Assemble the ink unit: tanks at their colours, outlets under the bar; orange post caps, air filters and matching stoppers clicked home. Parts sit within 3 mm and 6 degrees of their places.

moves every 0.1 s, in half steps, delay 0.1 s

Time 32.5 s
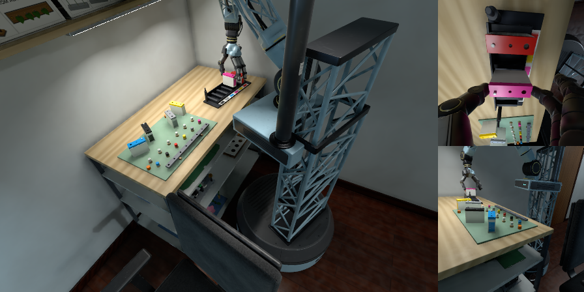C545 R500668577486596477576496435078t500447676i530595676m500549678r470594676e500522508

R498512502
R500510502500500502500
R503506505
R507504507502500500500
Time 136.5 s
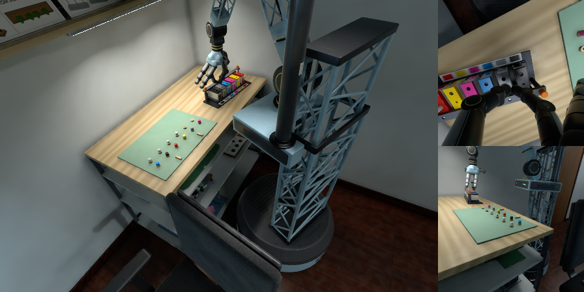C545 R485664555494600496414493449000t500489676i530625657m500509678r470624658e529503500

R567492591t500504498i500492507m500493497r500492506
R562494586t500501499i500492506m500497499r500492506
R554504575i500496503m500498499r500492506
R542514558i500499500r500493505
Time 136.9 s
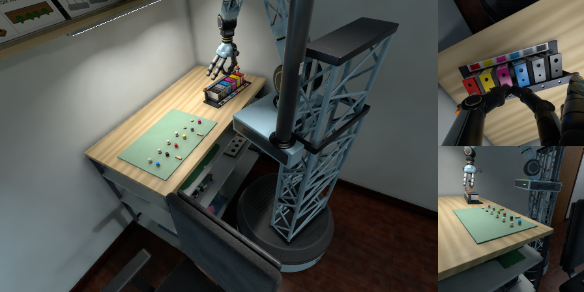C545 R499663574494600496415493449000t500489675i530615665m500508677r470615665e535506508

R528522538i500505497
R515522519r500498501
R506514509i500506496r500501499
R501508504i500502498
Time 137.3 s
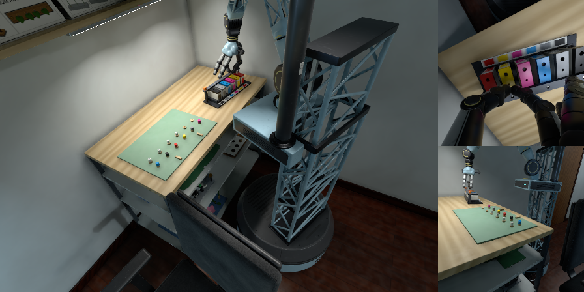C545 R506667583494600496414493449000t500489675i530613667m500509678r470608669e537510515

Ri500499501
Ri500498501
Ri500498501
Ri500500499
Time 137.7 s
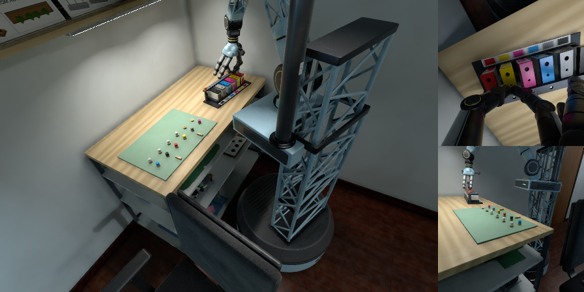C545 R506668584495600497414494449000t500489675i530614666m500509678r470610668e536510516

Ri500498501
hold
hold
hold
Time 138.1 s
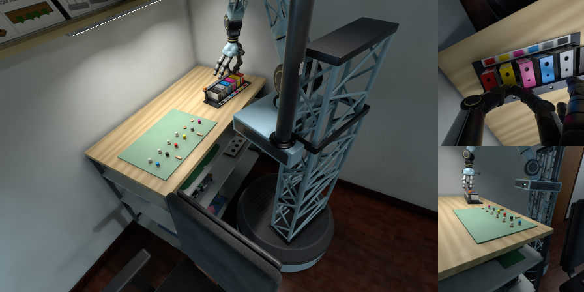C545 R506668584495600497414494449000t500489675i530612667m500509678r470610668e536510516

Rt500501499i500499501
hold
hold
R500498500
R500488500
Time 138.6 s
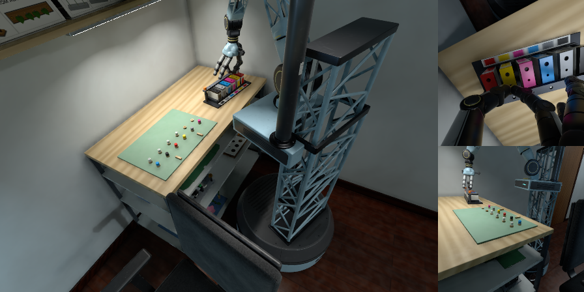C545 R506668584495600497414494449000t500488675i530611668m500508677r470610668e536510516

R498474500
R482456501500496498500t500496500i500504497m500504500r500504497
R459446503502490498500t500484501i500510493m500517501r500510493
R428450505503482496500t500479501i500513489m500524501r500512491
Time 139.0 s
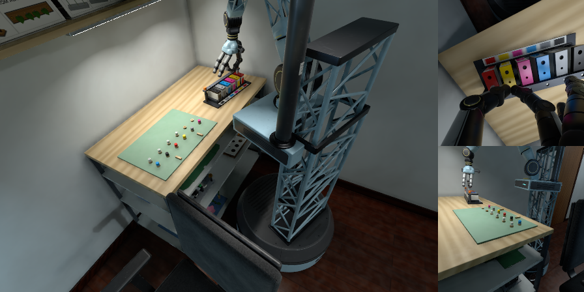C545 R505662584495600497415494448000t500488675i530611668m500509677r470610668e537508513

R409464508503478494500t500479501i500511491m500522501r500511492
R403476509503478494500t500487500m500513500r500507494
R415480507503480494500i500503497
R440484505503486496500i500505496m500501500r500501499
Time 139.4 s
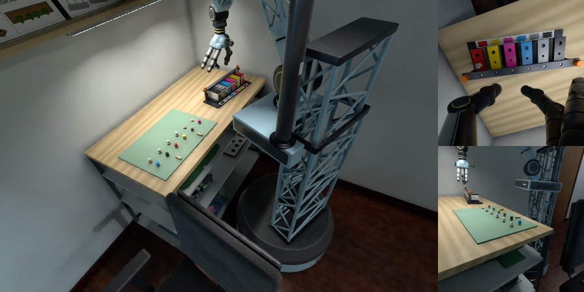C545 R487654585498600499423498436042t500467676i530621660m500532678r470624658e530508510

R463490503502492498500
R483496503
Ri500503497
hold
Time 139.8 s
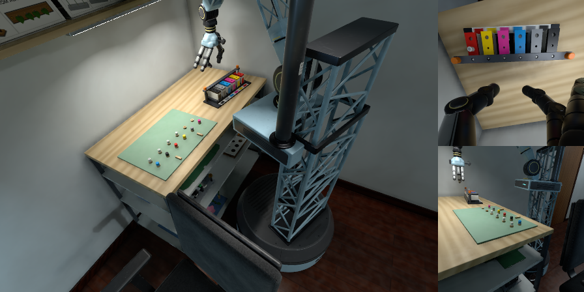C545 R478652586501600500428500431045t500465676i530624658m500533678r470625657e526510510

hold
hold
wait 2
R508496489498498498500t500497500m500503500e498496489
R516492477496498497500t500493500m500507500e501490482
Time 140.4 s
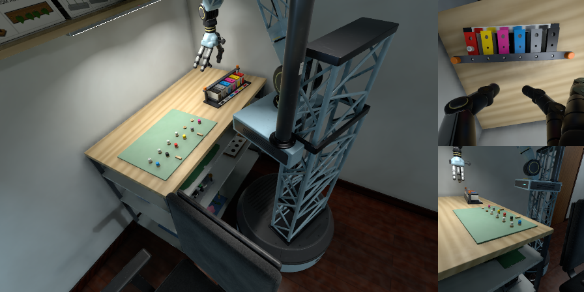C545 R478652586500600500428500431045t500464676i530622659m500533678r470625657e526510510

R532484455495498495500t500490500m500510500
R546476437491498492500t500488500m500511500
R557472423490498490500t500488500m500512500
R560470415488498488500t500487500m500512500
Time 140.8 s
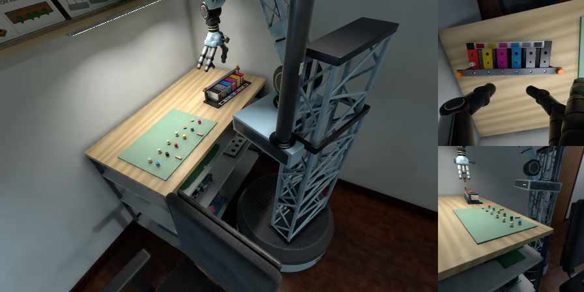C545 R486648575504600496429500430065t500455676i530622659m500544678r470625657e529506504

R562468414486498487500t500487500m500512500
R563468412486498487500t500487500m500512500
R565468412486498485500t500487500m500512500
R562468414486498485500t500490500m500510500
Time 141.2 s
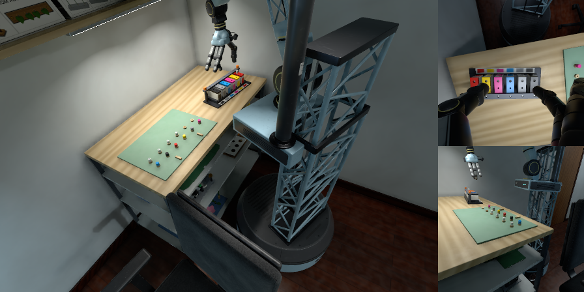C545 R499642557513598488430500428094t500441676i530622659m500558679r470625657e536499492

R557470419488498488500
R552474428488498488500
R540482446492498490500
R524490468493498493500
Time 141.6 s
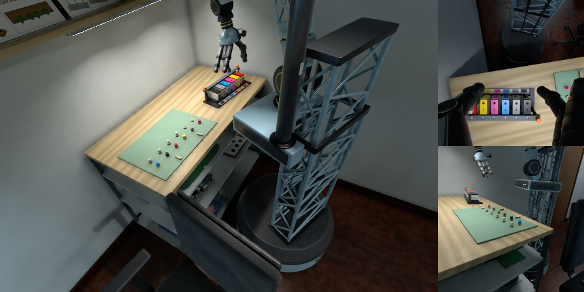C545 R511636541521596481431500427109t500433676i530622659m500565679r470625657e542494481

R511494484
hold
hold
hold
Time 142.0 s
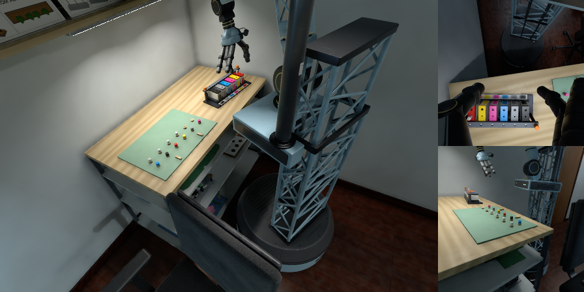C545 R513635538523595479432500427109t500433676i530622659m500566679r470625657e544493478

hold
hold
hold
hold
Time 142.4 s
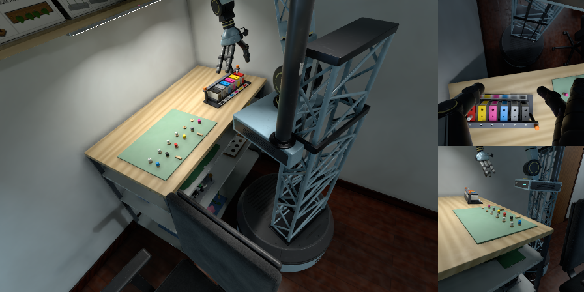C545 R513635538523595479432500427109t500433676i530622659m500566679r470625657e544493478

R496500487496502497500
R493502472492506490500
R485504447481510480500
R479504425472514475500
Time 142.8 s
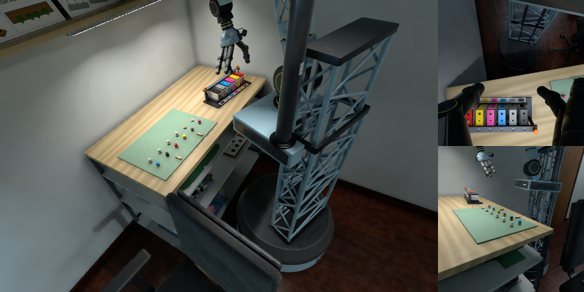C545 R512635533527593474430500429109t500433676i530622659m500566679r470625657e543493479

R475504412468518472500
R479504413468518472500
R483504434473512479500
R489502459482508487500
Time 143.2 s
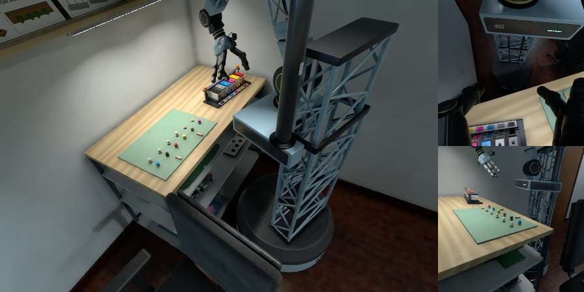C545 R508635515539579453422501437109t500433676i530622659m500566679r470625657e534497486

R495500481491506494500
hold
hold
hold
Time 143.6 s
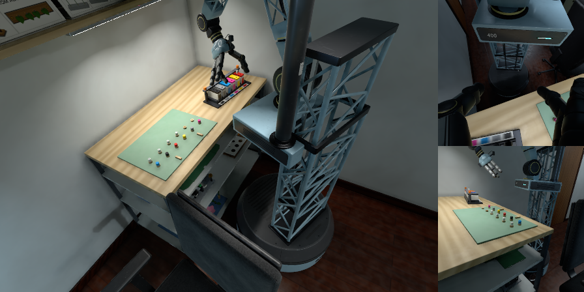C545 R507635512541575447420500439109t500433676i530622659m500566679r470625657e531499489

hold
hold
hold
hold
B495500500
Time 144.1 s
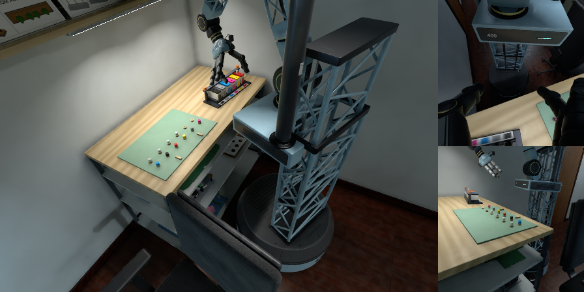C545 R507635512540574447420500439109t500433676i530622659m500566679r470625657e531499489

B485500500
B473500500
B461500500
B451500500
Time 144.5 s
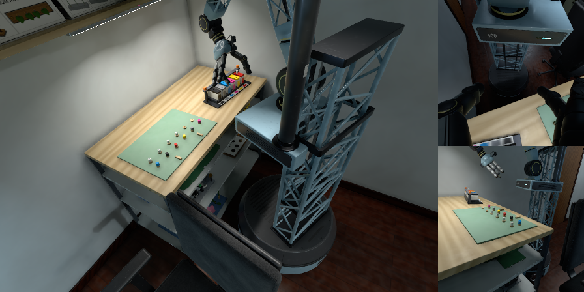C545 R510635507541574447420500440109t500433676i530622659m500566679r470625657e534499485

B443500500
B438500500
B434500500
B433500500
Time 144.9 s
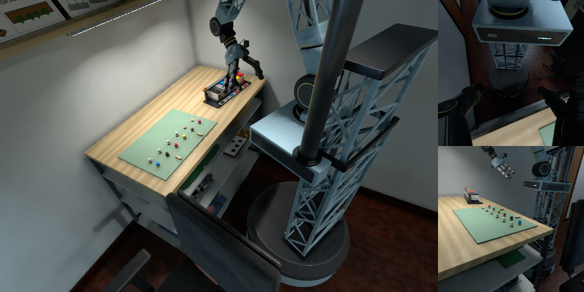C545 R524635489540574447420500440109t500433676i530622659m500566679r470625657e548499467

B435500500
B440500500
B447500500
B456500499
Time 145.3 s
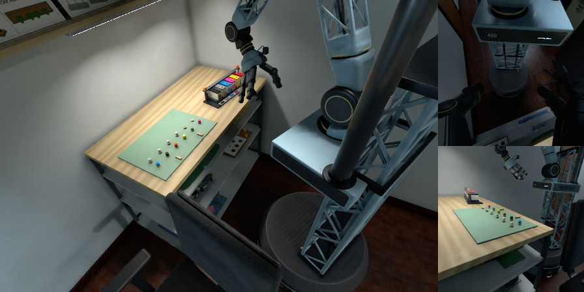C545 R541635468540575447420500440109t500433676i530622659m500566679r470625657e565499445

B467500499
B479500500
hold
hold
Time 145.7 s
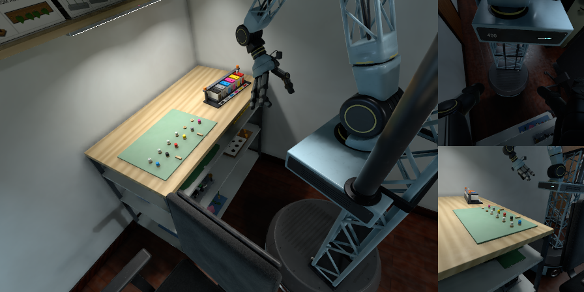C545 R550635456540575447420500440109t500433676i530622659m500566679r470625657e574499434

hold
hold
hold
R500504500
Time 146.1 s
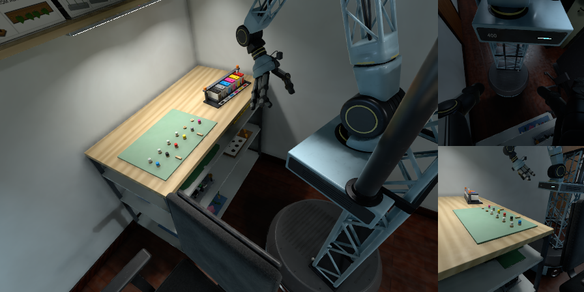C545 R550635456540575447420500440109t500433676i530622659m500566679r470625657e574499433

R500514500e500514500
R500526500e500528498
R500538500e500540498
R500548500e497544504
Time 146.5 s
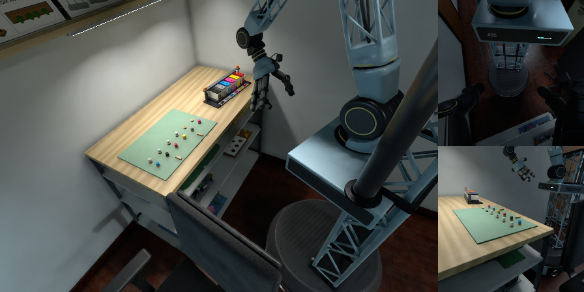C545 R550638456540575447420500440109t500433676i530622659m500566679r470625657e573502434

R500554500e497546508
R500548500e497544504
R500542500e500542500
R500540500e500542498
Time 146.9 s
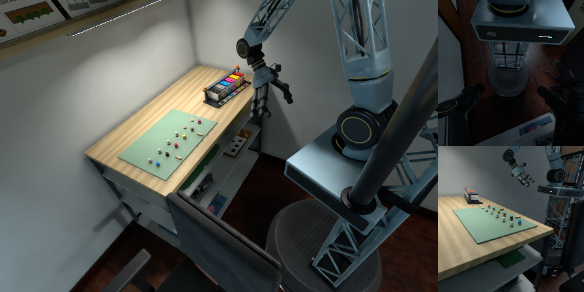C545 R550649456540574447420500440109t500433676i530622659m500566679r470625657e573511435

R500542500e500542498
R500542500e500542498
R500542500e502542500
R500542500e502542500
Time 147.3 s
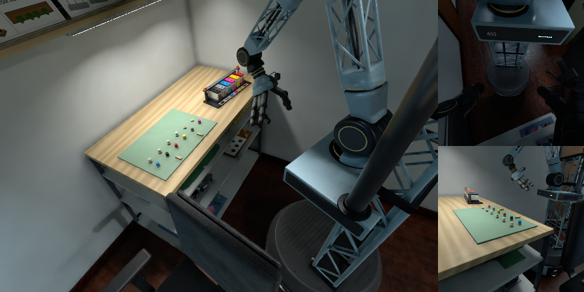C545 R550658456540574447420500440109t500433676i530622659m500566679r470625657e573520434

R502542500e500542500
R502540500e500542498
R500542500e500542500
R500540500e502542498
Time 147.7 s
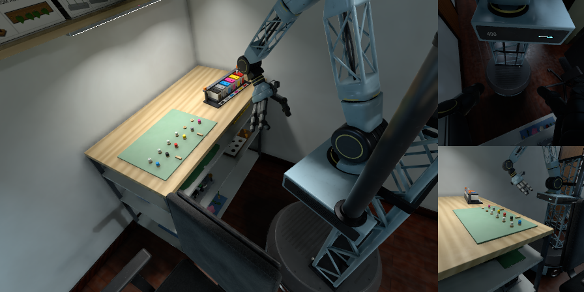C545 R550667456540574447420500440109t500433676i530622659m500566679r470625657e573529435

R500530500e505538493
R500514500e505524493
hold
hold
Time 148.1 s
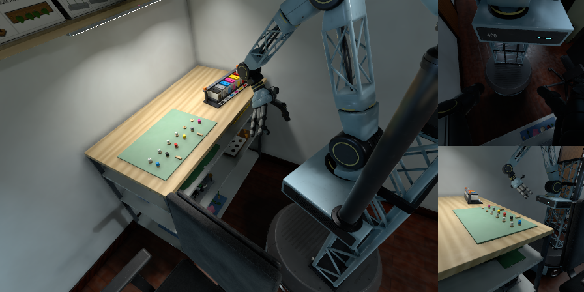C545 R550673456540574447420500440109t500433676i530622659m500566679r470625657e574536433

hold
R500502500
hold
Rt500498500m500502500
Rt500491502m500508501
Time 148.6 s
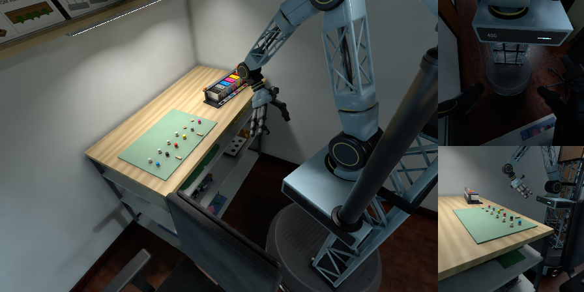C545 R550673456540575447420500440109t500433676i530622659m500566679r470625657e574536434

Rt500486502m500517501
Rt500478500m500521500
Rt500484499m500517498
hold
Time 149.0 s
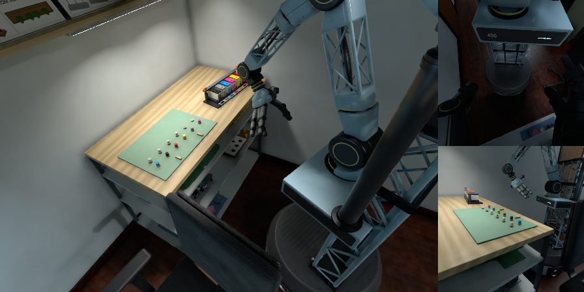C545 R550673456540575447420500440146t500416678i530622659m500585679r470625657e574536434

Rt500494498m500503499
hold
hold
Rt500499500
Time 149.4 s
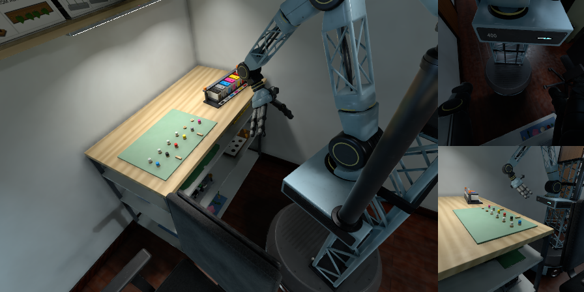C545 R550673456540575447420500440152t500408676i530622659m500591678r470625657e574536434

Rt500501500i500502498m500499500
R501506496t500505500m500495500
R503518492502500502500t500508500m500492500
R505538483504500503500t500510500i500503497m500490500
R507562473507500505500t500511500m500490500
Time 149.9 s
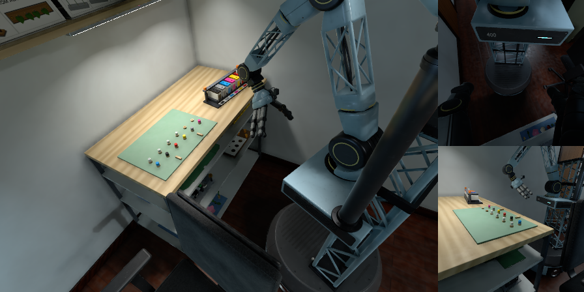C545 R550674455540575447420500440150t500412676i530621660m500586678r470625657e573536434

R509582463509500506500t500510500m500490500
R511592459509500508500t500508500m500489500
R512596457511500508500t500506500m500489500
R512598455510500510500t500506500m500489500
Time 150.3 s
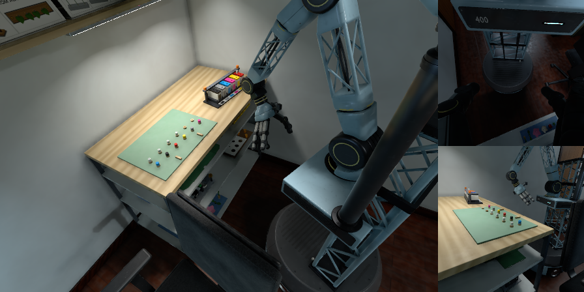C545 R552691448538579451420500440126t500424676i530621660m500573678r470625657e569539437

R512596453510500510500t500506500m500489500
R512596453509500508500t500507499m500488500
R513594451509500508500t500508499m500488500
R515594450507500507500t500508499m500488500
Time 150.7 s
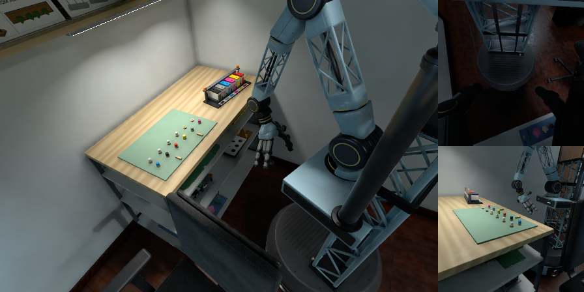C545 R555711439534583456420501440106t500430676i530621660m500559678r470625657e561545444

R517592448505500505500t500509500m500488496e438556542
R518592446t500509500m500488491e431566545
R516590444t500510500m500488486e430576548
R520588443t500510500m500490486e432586551
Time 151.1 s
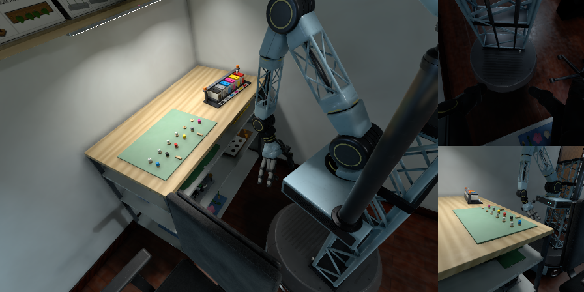C545 R558732428532585459420501439081t500439676i530621660m500544674r470625657e548558454

R519586440500500502500t500509500m500490491e432594549
R521584439498500500500t500510495m500491495
R521580441496500499500t500511490m500497498
R521578441494500497500t500511485m500497499
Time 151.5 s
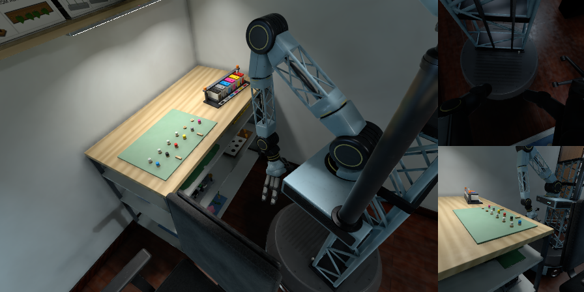C545 R562750416533585458420501439058t500450675i530621660m500531661r470625657e532578464

R520578443494500497500t500511486m500498500
R521576441494500497500t500510490m500498500
R521576441496500499500t500508495
R521578441496500499500t500498504i500503497m500496499r500499501
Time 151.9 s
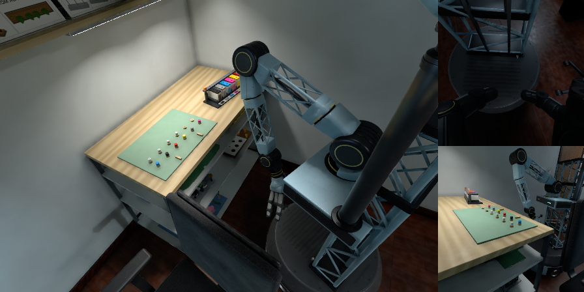C545 R567767403535582455421501439040t500465659i530621660m500528660r470625657e520603471

R521580439494500497500t500494504i500504496m500499500r500501500
R521580439494500497500t500497500m500501500
R521578439494500497500t500502498
R520574443494500497500m500501500
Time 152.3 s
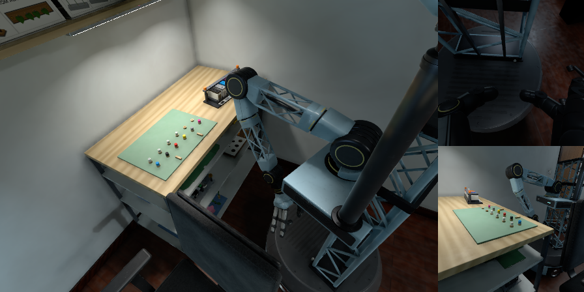C545 R571784390538579452421500439039t500463660i530620661m500526660r470626656e511630472

R519568449t500503499
R513552462498500500500
R509532475498502500500t500503499i500504496m500498500r500500499
R504514489t500508497i500502498m500490496r500498502
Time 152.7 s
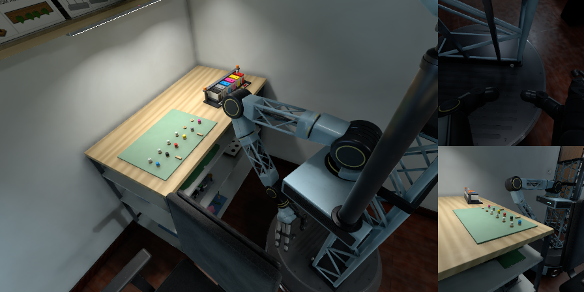C545 R575798380539577450421500439037t500467658i530620661m500528660r470624657e507652470

Rt500502500i500504496m500500501r500501499
R500500500t500501500m500502501r500504496
Rt500499501i500505496r500503497
Rr500503497
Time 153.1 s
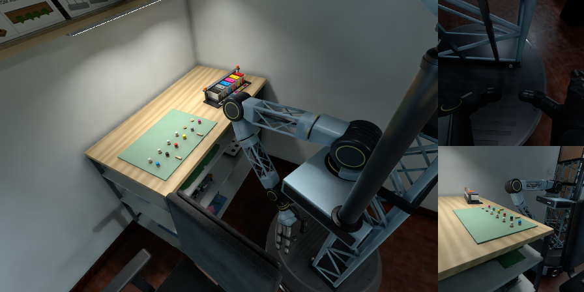C545 R575800378539577449421500439031t500471657i530619662m500525660r470622659e507655470

R500500500r500504496
Ri500504496m500501500
hold
Ri500503497
Ri500504496r500503497
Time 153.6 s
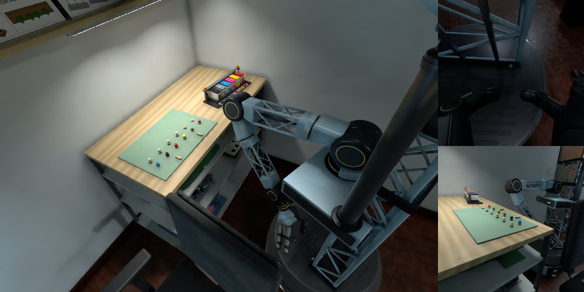C545 R575800378539577449421500439034t500470658i530622660m500527660r470622660e507655470

hold
Ri500503497
hold
Rr500503497
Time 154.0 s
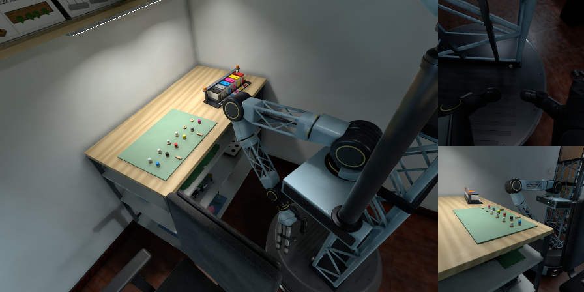C545 R575800378539577449421500439034t500470658i530621660m500528660r470621660e507655470

hold
Ri500503497
Rr500503497
hold
